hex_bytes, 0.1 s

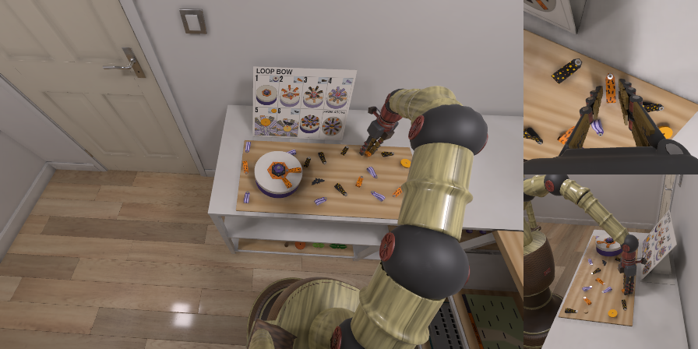R 465 820 602, 0 100 0, 93 -1 38, 31. Base. Camera 849, 0 86 50, 100 0 0

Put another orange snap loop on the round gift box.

800800800800800800E57800800800
